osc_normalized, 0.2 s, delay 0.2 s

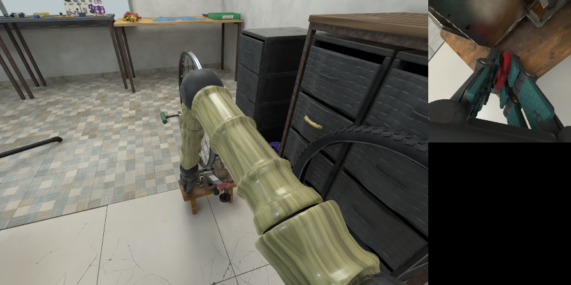R 839 -342 176, 30 -6 -95, -93 -26 -27, 12. Base. Head -33 36. Camera 124 -48 1040, 68 -44 -59, -54 -84 0

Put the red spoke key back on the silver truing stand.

[-0.047, -0.012, 0.007, -0.006, 0.005, 0.000, 0.07, 0.000, 0.000, 0.000, 0.000, 0.000]
